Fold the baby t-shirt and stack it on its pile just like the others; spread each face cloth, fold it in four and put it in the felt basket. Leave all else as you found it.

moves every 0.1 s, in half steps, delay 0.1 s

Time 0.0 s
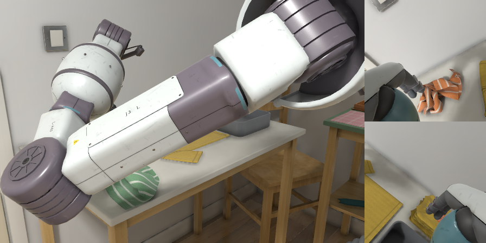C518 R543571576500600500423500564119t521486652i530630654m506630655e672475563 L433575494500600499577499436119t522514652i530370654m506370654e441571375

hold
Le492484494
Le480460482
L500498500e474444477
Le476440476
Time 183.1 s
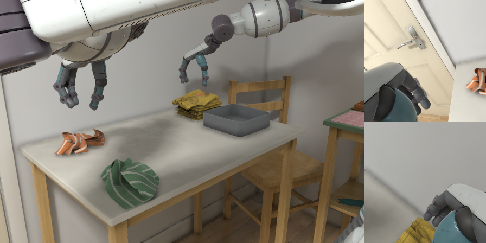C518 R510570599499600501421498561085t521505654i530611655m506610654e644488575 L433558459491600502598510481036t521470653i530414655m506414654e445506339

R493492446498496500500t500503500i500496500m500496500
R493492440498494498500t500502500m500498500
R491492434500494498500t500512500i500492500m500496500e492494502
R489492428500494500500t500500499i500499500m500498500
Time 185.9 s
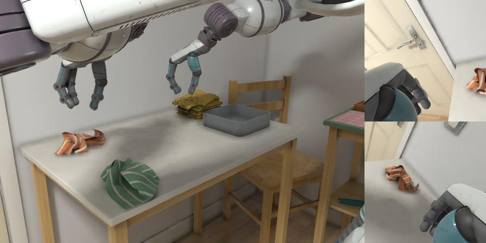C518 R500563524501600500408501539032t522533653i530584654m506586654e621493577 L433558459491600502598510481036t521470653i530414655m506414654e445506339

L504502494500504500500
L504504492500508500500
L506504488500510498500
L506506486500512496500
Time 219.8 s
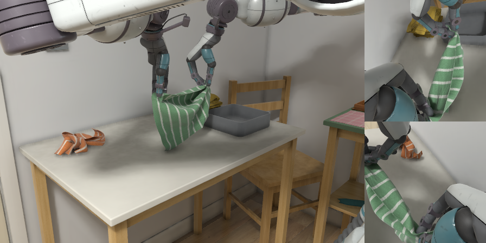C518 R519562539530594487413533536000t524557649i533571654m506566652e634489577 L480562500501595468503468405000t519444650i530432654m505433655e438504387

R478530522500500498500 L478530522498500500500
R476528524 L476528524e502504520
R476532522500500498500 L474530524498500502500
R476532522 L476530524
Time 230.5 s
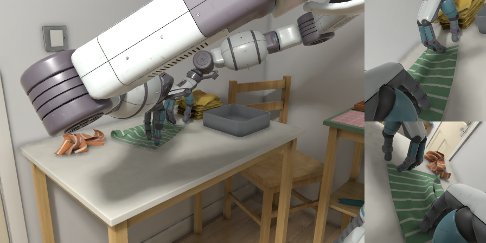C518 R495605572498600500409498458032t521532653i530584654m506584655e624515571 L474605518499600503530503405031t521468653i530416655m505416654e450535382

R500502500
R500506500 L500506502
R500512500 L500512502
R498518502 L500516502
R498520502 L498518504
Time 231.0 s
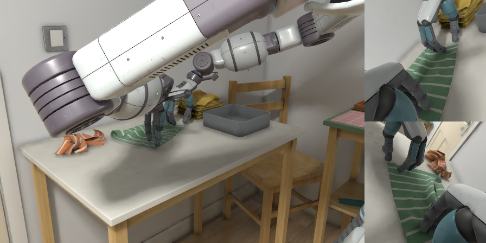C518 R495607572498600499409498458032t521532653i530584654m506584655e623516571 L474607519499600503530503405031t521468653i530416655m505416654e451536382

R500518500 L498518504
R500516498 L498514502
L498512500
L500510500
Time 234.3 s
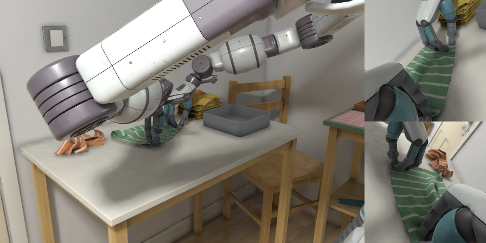C518 R494609572498600499410498458008t522545652i530571654m506575654e622518570 L474610520499600503530503405000t521446649i529433652m506430652e452537384

Rt500501500i500500501m500499500 Lt501502502i500500501
Rt500499500 L498506500t501505502i500499501m500498501
Rt500498500 Lt501505502
R500506500t500498501 Lt501505502i500498501m500499501
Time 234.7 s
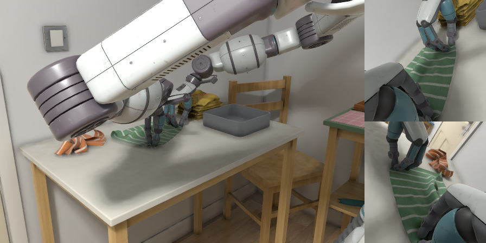C518 R494609572498600499410497457007t522545652i530571654m506574654e622518570 L474610520499600503530503405000t521449650i530432653m506429653e452537384

R500508500 Lt500505502i500497501m500499501
Ri500501500 Lt500506502
Li500497501
L500508500t500506502m500499501
R500506500 Lt500506502
hold
Rt500499500 L500506500t500503501
R498508500t500504499i500497499m500499500 Lt501499500i500501500m500501500
R498506500t501508498i500494498m500498499 Lt501496499i500503499m500502499
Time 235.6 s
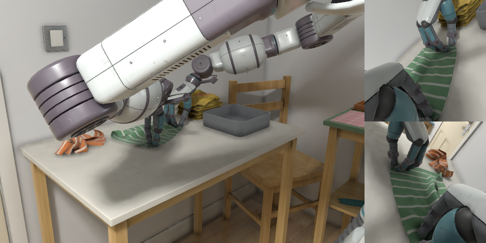C518 R494609571498600499410498457007t522545653i530571654m506574654e622518570 L474610520499600503530503405001t521451651i530430654m506429654e452537384

Rt501513496i500491497m500496499 L498506502t501493498i500505498m500503498
Rt502520492i500488495m500494497 Lt502487496i500509497m500505498
Rt502518493i500489496m500494498 Lt502487495i500508497
R500504500t502514494 Li500508497
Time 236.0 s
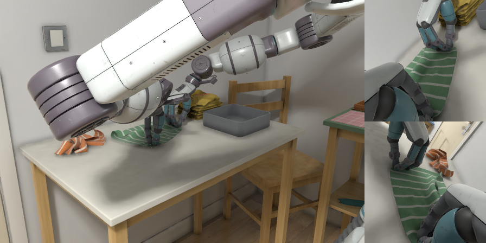C518 R494610571498600499410498457000t521554650i530566653m506569652e621518570 L474610521499600503530503405000t521446650i530433653m506433652e452537384

R500504500t503513495i499490496 L500506500t502490496m500502499
R500506500t502512496i499490496 Lt502492497i499507498m500501500
Rt502509497i499492497m500500501 Lt502493498i499506498
Rt502508498i499493498m500501501 Lt502494498i499505498
R500508500t503511496i499491497m500499500 L500508500t502490497i500507498m500501500
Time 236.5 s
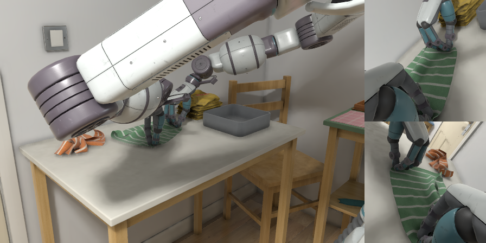C518 R494610571497600499410497457000t521554651i529566653m506567652e621518570 L474610521499600503530503405000t521446650i530433653m506434652e452537384

R498508500t504522490i499483493m500495498 L500508502t504479491i500515494m501505498
Rt505529486i499479491m501493497 Lt505473487i499519492m501507497
Ri499479490 Lt505472486i499520491m501507497
R500506500t506528486m501495498 Lm500506497
Rt506526487i495482491m500494497 L498506500
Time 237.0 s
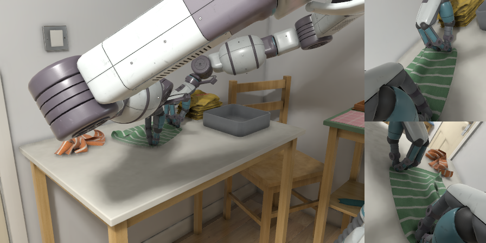C518 R493610571497600499410497458000t520559649i534562652m507565652e621518570 L474610521499600503530504405000t521444650i530434653m506437651e452537384

Li498521490m500506497
L500506500t505473487
R500506504i498480491 Li496520491
Ri498480490
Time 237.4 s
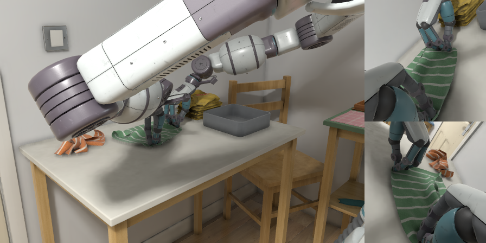C518 R493610571498600499410497457000t518560649i530564653m506566652e621518570 L474610521499600503530503405000t521438648i536439652m506437651e452538384

Ri499479490 Li493515493m501507497
Rm501492497 Li493510495m501508497
Li494511494
Li498516492
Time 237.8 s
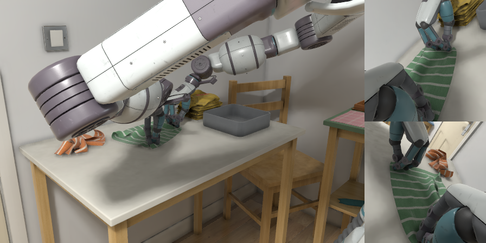C518 R493610571497600499410497457000t518560649i531563653m506566653e621518570 L474610521499600503530503405000t518433646i529440651m504436652e452537384

Rm501491496
hold
hold
Rt508525487 L500500500t506486492i498514493m502508496
R500504502 L500494500t505492496i498510495m502506497
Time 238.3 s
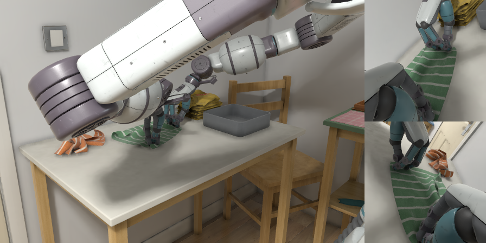C518 R493610571498600499410497457000t518560649i531563653m506566653e621518570 L474610521499600503530503405000t519433646i531441651m505436652e452537384

R502502500 L500486500t505487494i498513494m502508497
R502498500 L498480500t505486492i497513493m501508496
R502496500 L500482500t504494497i497509496m501505498
R502492498 L502486500t501509503i495498500m501499500
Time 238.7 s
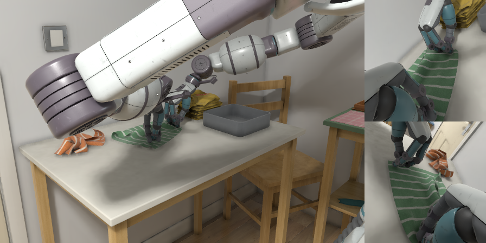C518 R494609571498600499410497457000t518560649i531563653m506566653e622518570 L473606521499600503530503405000t521432646i534443651m505437652e451536384

R504490496 L502492500t500523507i497488504m500492502
R504490498 L498498500t500521507i500490504m500495502
R502490498i498479490 L498500500502500500500t500525507i501488504m500492502
R502492498 L496500500t500523506i502489504m500494502
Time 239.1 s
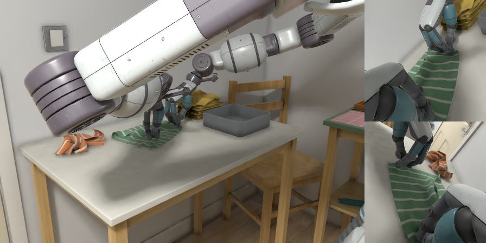C518 R494607571498600499410497457000t518560649i531563653m506566653e623517571 L473605521499600504530504405000t520433645i532440652m505435652e451536384

R502494498 L498500500502500502500t499526506i502486504m499490502
Lt499529506i501481505m499487503
L500502500500500500500t498529507i502481506
Lt498528507i503480507
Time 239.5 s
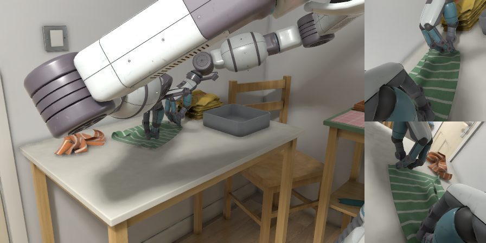C518 R494606570498600499410498457000t518560649i531563654m506566653e623516571 L473605521498600504530505405000t519436643i531442651m504433651e451536383

Rt507521490i498481491m501492497 Lt498526506i503479507
R500500500t505515492i499486493m500495498 L500500500t500516505i502489503m501496502
Rt504511494i500489495m500497499 Lt501504502i499499500
Rt502500499i499498499m499500501 Lt502502502i499499499m501499500
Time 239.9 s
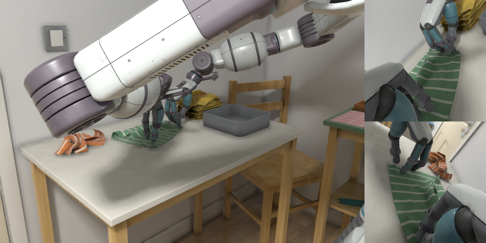C518 R494606570498600499410497457000t519560649i533562653m505566653e623516571 L473605521498600504530505405018t517461650i534422657m505423655e451536383

R498500500t501486502i499509502m499507502 Li498499499
Rt500485503i499510503m499505502 L500502500t502500501i498499498
R496500500500500502500t501484503i501511503m500508502 Lt502501501i498498499m501498500
R496500500i500506501m500504501 L500502500502500500500
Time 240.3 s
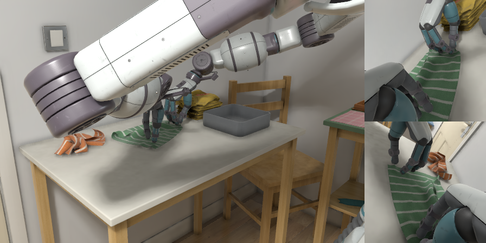C518 R494606570497600499410497457006t519546651i532572656m504572655e623516571 L473605521499600504530505405020t520462652i532422655m505422655e451536383

R496498500498500502500t501493501i499506500m501506500 Lt501503501i499497500m500498500
Rt501498501i499501499m501501500 L500502498t501502501i499499500m500499500
R496500500t501496501i499504500m501504500 Lt501503501i499498499m500497500
R496500500500500502500t501499501i499501500m500501500 L500502500t501500501i499500499m500499500
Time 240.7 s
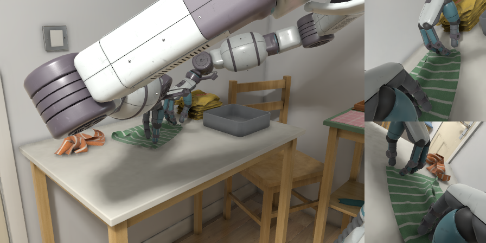C518 R493605570496600498410496458016t520540652i531576655m505576655e623517571 L473605521498600505530505405025t521465653i530419655m506419655e451536383

R496498500t501496500i499505499m500505499 L500502500502500500500t500503500i500497499m500497499
R496498500498500502500t501500500i499500499m500500499 Lt501500500i500499500m500500499
Rt501497500i499503499m501503499 Lt500504500i500496500m500496500
R496500500t501499501i499501500m501501500 L500500500t500501500i500499500m500499500
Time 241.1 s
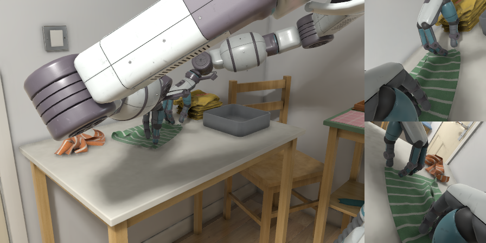C518 R492605570495600497410494458021t521538653i530579655m505579654e623517570 L473605521498600506530506405029t521467653i530417655m506417654e452537382

R496498500500500502500t500495501i500505500m500505500 L500502500t500504500i500496500m500496500
Rt500499500i500501500m500501500 Lt500501500i500499500m500499500
R498500498t500496500i500504500m500504500 Lt500504500i500497500m500496500
Rt500494500i500506500m500506500 L500500500502500502500i500497500
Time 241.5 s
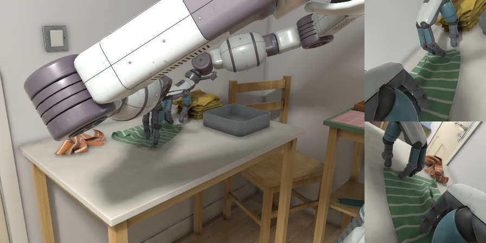C518 R492605570494600497410493458027t521534653i530582655m506582654e623517570 L473606521498600506530506405035t521470653i530414655m506414654e452537382

R498500500498500500500t500493500i500507500m500507500 Lt500503500m500497500
L500502500500500500500
hold
L500500500
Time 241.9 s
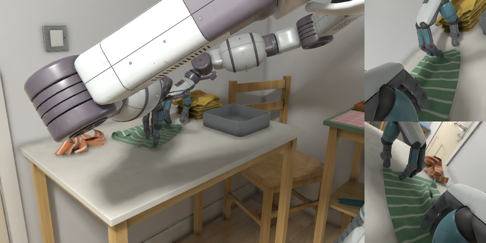C518 R491605570494600497410493458041t521528653i530589655m506589654e622518570 L473606521498600507530507405040t521472653i530411655m506411654e452537382

hold
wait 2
R500504500 L500504500
R498510502 L500510500
R494518502 L500514500
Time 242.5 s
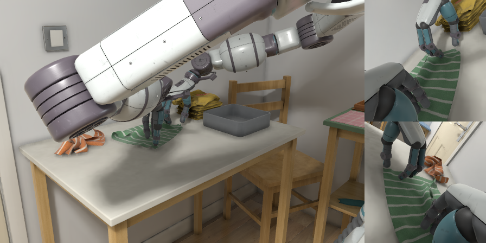C518 R491606570494600497410493458041t521528653i530589655m506589654e622518570 L473607521498600507530507405040t521472653i530411655m506411654e452537382

R490522504 L500516502
R492522504 L500516502
R494518502 L500516500
R498514500 L500514498
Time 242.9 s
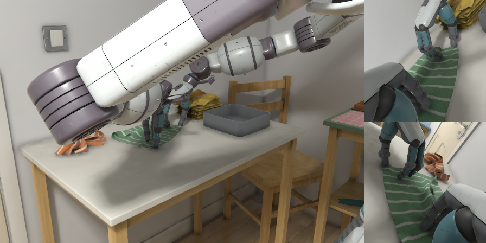C518 R489609571494600497410493458042t522527653i530589655m506589654e619520569 L473609521498600507530507405041t521473653i530411655m506411654e453538382

L500512500
R500512502 L500510500
R498510502 L498508502
R500508500500500502500 Lt502502501
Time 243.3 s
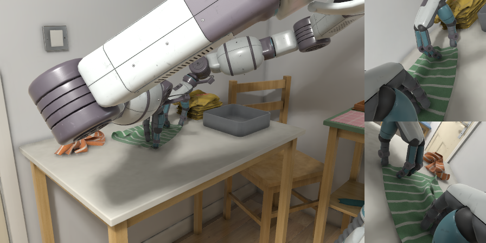C518 R489609571495600497410494458042t522527653i530589655m506589654e619520569 L473609521498600506530506405039t520471653i530411655m506411654e453538383

hold
Lt502502501
L500508500
hold
Lt502503500
Rt500502500m500499500 Lt502501500i500501500
R500506502498500502500t500503500i500499500 L500508500t501498500
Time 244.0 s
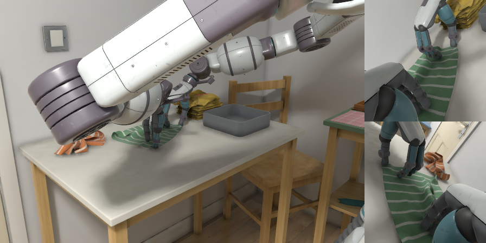C518 R490609571494600497410494458042t521527653i530589655m506589654e619520569 L473609521498600506530507405040t521472653i530412655m506411654e453539383

R498506500498500504500t500508499i500496499m500498499 L500506500504500502500t501494500i500504500m500501500
R498506500498500506500t501516497i500491498m500496499 L500506500506500502500t501487497i500508498m500504499
R500508500498500506500t502524494i500486497m500493498 Lt502479495i500512497m500507498
R500506500496500506500t503529490i500482495m500490497 L498506502506500502500t502478494i499514496m501508498
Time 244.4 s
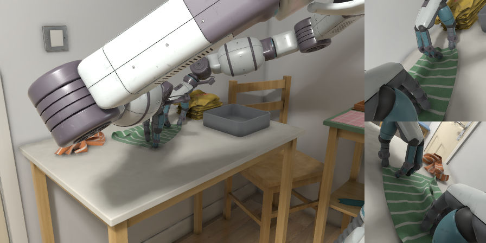C518 R489609571492600496410491458021t522541651i530580653m506585653e620522569 L473609521497600508530509405023t522460651i530420653m506415653e453539381

R498504500t502521493i500486496m500491498 L498502502506500502500
R500502500498500504500t501511497m500493499 Lt501493498i500505499m500504499
R500504498498500504500t500501501i500497500 L500502500504500502500t498517506i501491504m500497502
R500508498498500504500t500500501 L502508500506500502500t498517506i501492504m499499503
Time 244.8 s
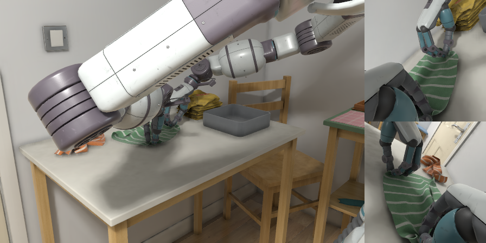C518 R489610571489599494410487458000t523557646i530571651m506575651e621523568 L472609522496599512530512405006t523450649i530426652m506420652e454541380

R498510498498500504500t499496503i500498501m500500502 L502510500t499506503i500496502m500499502
R498510500498500504500t499495503i500499501 L500512500504500500500t501491498i500508498m500505499
R500510500498500504500t499493503i500500501 Lt501488497i499511497m500506498
R500512500498500504500t499493503m500499501 L498510500504500502500t501491498
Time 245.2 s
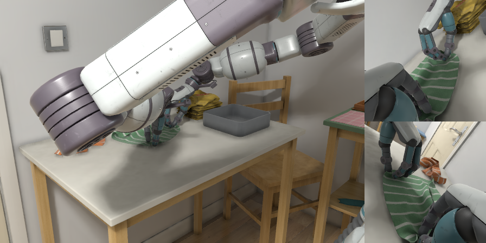C518 R489610571485599493411484458000t523555648i530572653m506575653e622525567 L473610522496599515530515406003t522449650i530428653m506422653e455542379

Rt499492503i500501500 L498506502504500502500i500503499
R500510500498500502500t499496502i500498500m500499500 L500506502504500502500t501494498i500506498m500503499
R500510500498500504500t499498501i500497499m500498499 L500506502504500502500t501493498m500503499
R500510500498500504500t500505499i499492498m500496498 L498506502504500502500t502487495i500510496m500505498
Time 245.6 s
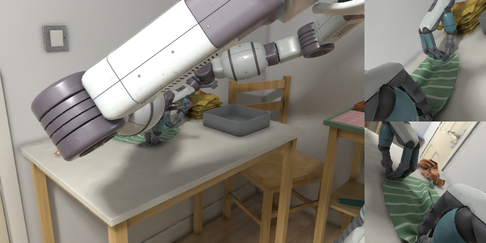C518 R488610571483598492411481459000t523554649i530571653m506574653e623526567 L473610522494598518529519406000t522444648i530431652m506426652e456544377

R500508500498500504500t501509497i499491497m500495498 L498506504504500500500i500510497m500505499
R500508500498500504500t502516493i499486494m501493497 L498504504504500500500t503484493i500513495m501505498
R500506500498500504500t502517493i500485494m501494498 L498504502504500502500t503484493i499515495m501504499
R498506498498500504500t503520491i500482493m500494498 L498506500504500502500t504481491i499517493m500505499
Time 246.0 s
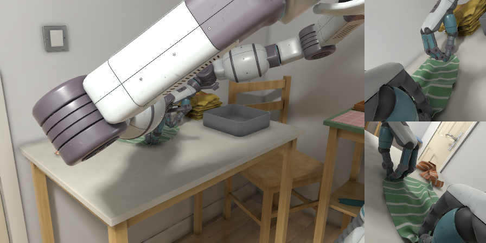C518 R488610571480597491412478459000t522557648i529569652m506568651e624527566 L473611523494598521529522407000t521441648i530430652m506431651e457545376

R498506498498500504500t503520490i500482492 L500506500504500502500t504480491i499518493
Rt503521490i499480492m500494498 L498506502504498502500t504479490i499519492m500505499
R500508500498500502500t503521490m501493498 Lt505478489i499520491m501505498
R498508500498500502500 L500506502502500500500i499521491
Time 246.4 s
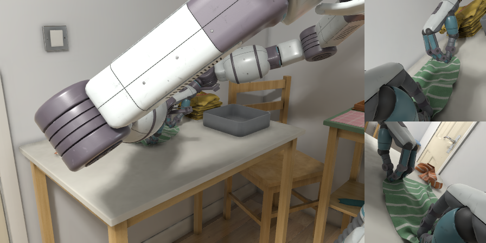C518 R488610570477597490412475459000t522558648i532568653m506567652e625529565 L472611523492597523530525408000t521440648i530431653m506433651e458546375

Rt503522489i497480491m501493497 L500508502i499521491m500505498
Rt503523489i497479491m500493497
Lt504479489
hold
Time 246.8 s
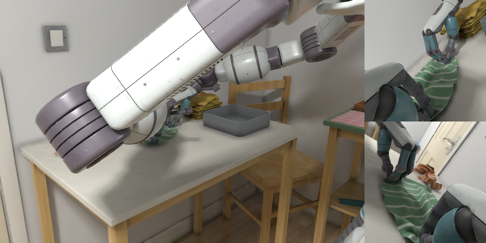C518 R488610570477597489412474459000t521558649i525570654m506567652e625529565 L473611523493597525529526408000t521439648i532432653m506435651e458547374

R500510502m501492497 Lt505478489i497520491m501504498
Rt505524488
Ri504476489
Ri504476490m500492496 Li496521491
R502508502 L500506500
R502506500 L500504500
R502502498 L498500498m500505498
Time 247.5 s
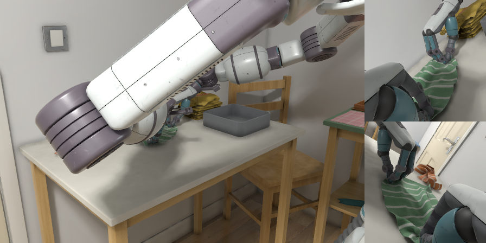C518 R488610570477597489412474459000t520558649i524570654m506566652e625529565 L473611523493597525529526408000t521439648i532431654m507435651e458547374

R506496498500502498500t506525488 L496494496498502500500t505478488i497522490
R508490496 L498486492496502500500
R510482494500504498500 L500480490496502500500t505477488i499523490
R512480492502504496500i504475489m501494497 L502478490
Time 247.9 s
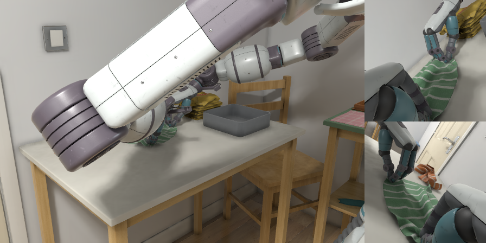C518 R489608569477597490412475460000t519558649i525570654m506564651e628527566 L472609521493597523528524407000t519440648i526430654m506435651e457544373

R512478490502504496500t506525487 L500476488498502498500
R512478490502504496500 L500476488496504498500
R512476490500504496500 L502476488496504498500t502512505i504500500m500495503
R508482492500504498500 L502482492t502509505i504503500m500498503
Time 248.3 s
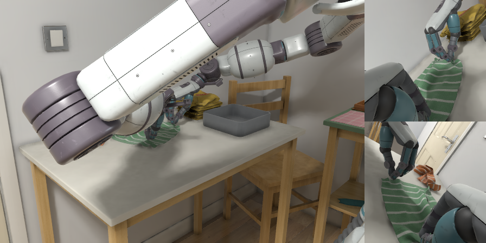C518 R492603568480598492410478463000t520558649i526570654m506564652e631522568 L473603519494598521526522406000t519440648i526430654m506435651e454540372

L500494496498502500500i503504501m500500503
Lt501504502i501505500m500503501
Lt501498500i500503499m500501500
Rt505523488i502477490 Lt501495498i500503498m500500499
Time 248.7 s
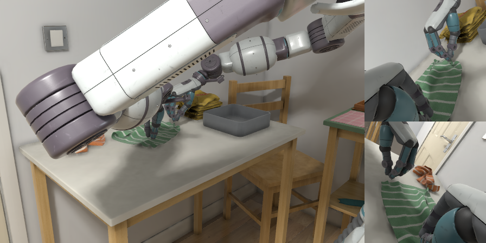C518 R493602567480598492409479464000t520558649i527570654m506564652e632521568 L473602518494598520525521406000t521449653i530433655m506435655e453539371

Rt504517492i503482493m500497499 Lt501498499i500500499m500498500
R502500496t503510495i504486495m499499500 L500502502t500502500m500498500
Rt502503498i505491497m499502501 L500502504498498500500t500508500i500496500m500494500
R500502494t500495500i501497499m499504502 L500504504496498498500t500505500i500498500m500497500
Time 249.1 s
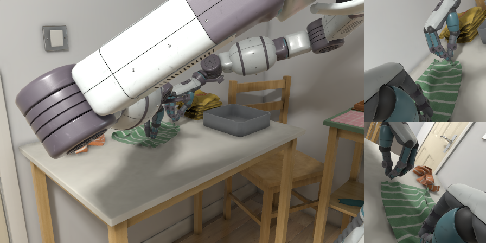C518 R493602566480598492409479464000t521558649i530569655m505564652e633521568 L472602518494598520526521406000t521449653i530432654m506433654e453540372

R500502492t499490502i500501501m500505503 L498504506494500498500t500507500i500495500m500495500
R500502490m500504502 L498506506494500498500t500503500i500498500m500498500
R500500492t499490502i500502501m500500501 L498506508494498498500t500506500i500495500m500495500
R500500490t500495502i500497500m500496500 L500506508494498498500t501503500i500497500m500497500
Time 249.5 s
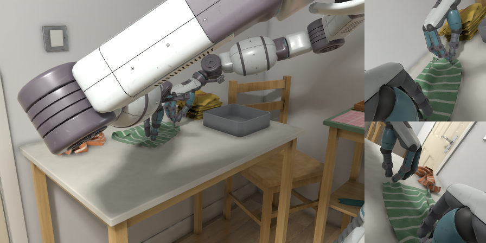C518 R493602565480598492409479464000t521549651i530570655m505569655e633521568 L472603519495599516527517405007t521456653i530428654m506428654e453539375

R500500490i500496500 L500506508494498498500t501506500i500494500m500494500
R500502490t501499501 L498506508494498498500t500503500i500497500m500497500
R500502488t501501501i500497500 L498508508492498498500t500505500i500495500m500495500
R500500488t501502501 L498506508492498498500
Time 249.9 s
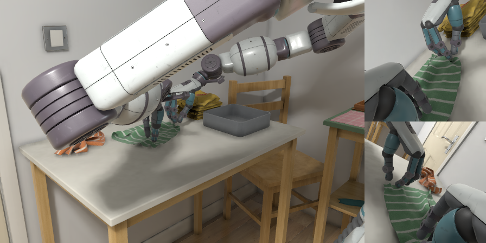C518 R493602563480598492409479464001t521544652i530567655m505565655e633521568 L472604521497599512528512405018t521461653i530423654m506423654e452538379

R500500488t500503500i500499499 L500506510494498498500t500505500i500495500m500495500
R500500490t500504500 L498506508494498498500i500497500m500497500
R500502490t500504500 L498506506494500498500t500504500i500496500m500496500
R500500492t500504500i499499500m501499500 L500504506496500498500
